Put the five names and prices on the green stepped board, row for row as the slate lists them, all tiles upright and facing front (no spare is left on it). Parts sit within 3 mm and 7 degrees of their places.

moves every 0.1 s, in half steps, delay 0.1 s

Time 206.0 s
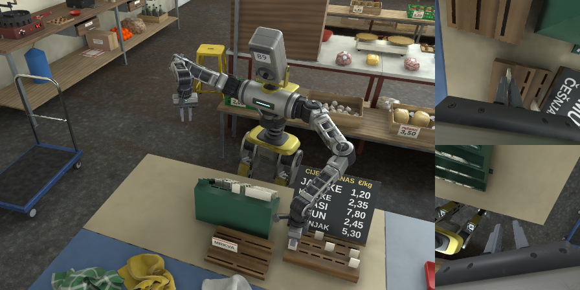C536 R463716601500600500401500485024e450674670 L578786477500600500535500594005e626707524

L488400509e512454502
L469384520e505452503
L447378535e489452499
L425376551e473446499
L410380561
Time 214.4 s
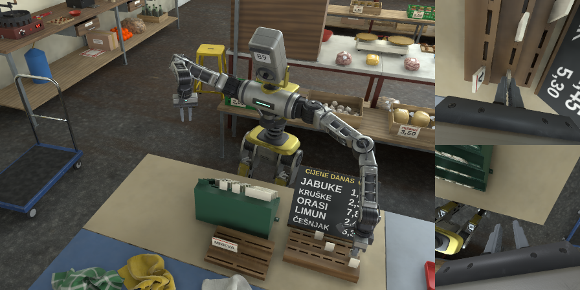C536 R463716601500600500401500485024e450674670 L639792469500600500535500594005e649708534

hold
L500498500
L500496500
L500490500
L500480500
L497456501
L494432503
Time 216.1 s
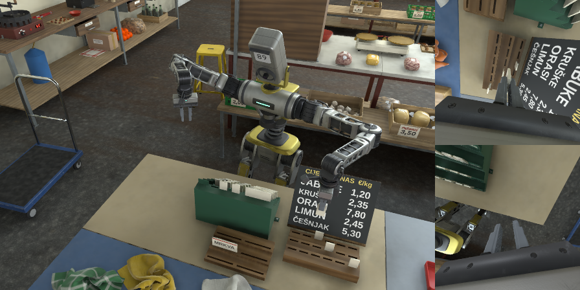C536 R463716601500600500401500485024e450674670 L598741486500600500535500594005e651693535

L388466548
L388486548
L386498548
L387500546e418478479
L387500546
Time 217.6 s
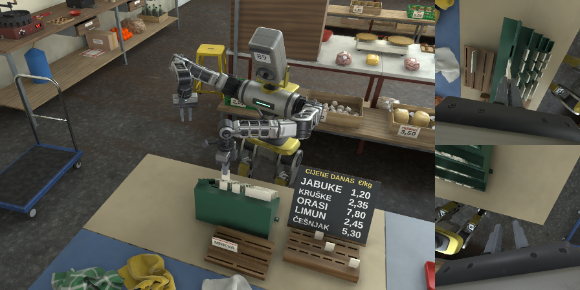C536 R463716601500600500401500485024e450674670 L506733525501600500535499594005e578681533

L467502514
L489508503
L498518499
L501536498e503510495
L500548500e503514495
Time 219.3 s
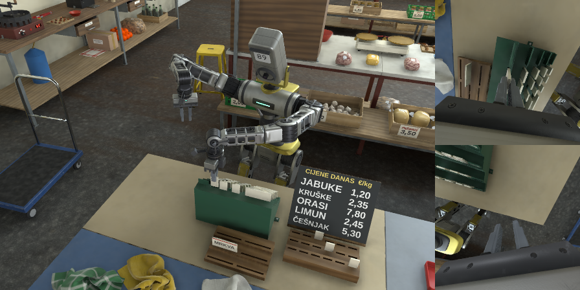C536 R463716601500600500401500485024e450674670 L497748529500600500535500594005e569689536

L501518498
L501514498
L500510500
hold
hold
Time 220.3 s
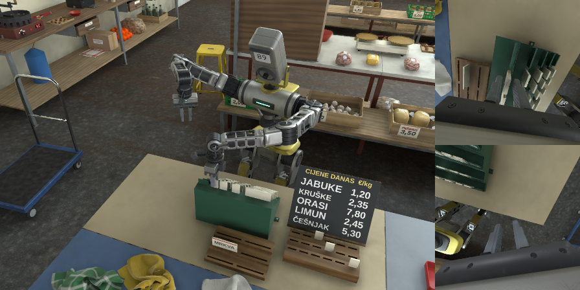C536 R463716601500600500401500485024e450674670 L497752529500600500535500594024e569691536

L500494500
L500484500
L500460500
L503428499e501462507
L516412500e517450502
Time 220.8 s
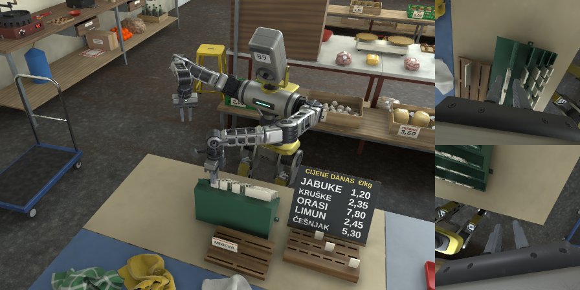C536 R463716601500600500401500485024e450674670 L497745529500600500535500594024e569689536

L541414499e540452490
L574438494e573460474
L604468492
L616490495
L614498495
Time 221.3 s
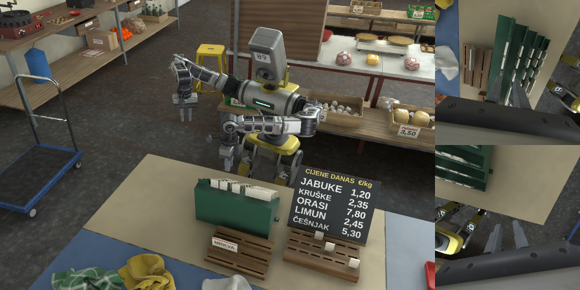C536 R463716601500600500401500485024e450674670 L519729528499600500535501594024e591678529

L589500496
L554502497e551498494
L523502499
L507502499
hold
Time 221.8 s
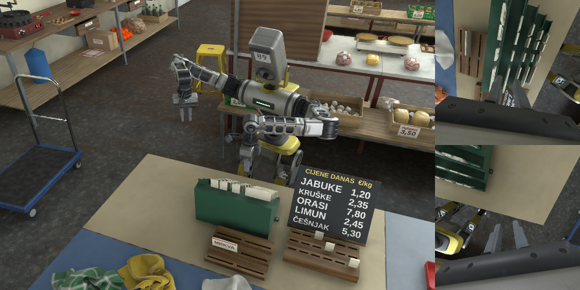C536 R463716601500600500401500485024e450674670 L532729527500600500535500594024e604677527

hold
hold
hold
hold
hold
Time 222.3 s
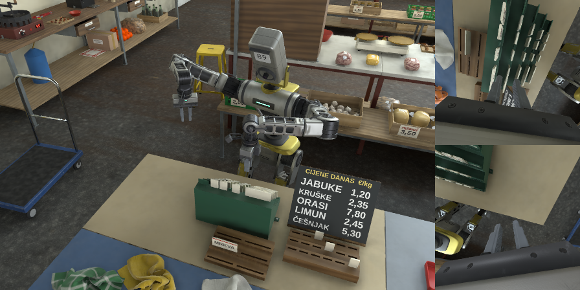C536 R463716601500600500401500485024e450674670 L532729527500600500535500594024e604678527

hold
hold
hold
hold
hold
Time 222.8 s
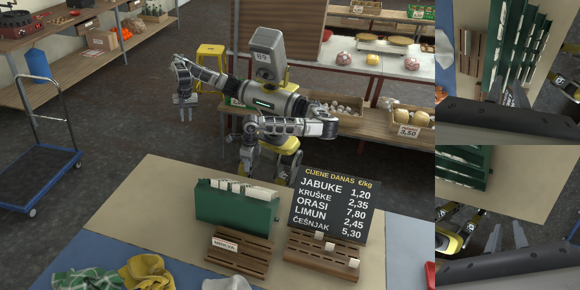C536 R463716601500600500401500485024e450674670 L532729527500600500535500594024e604678527

done
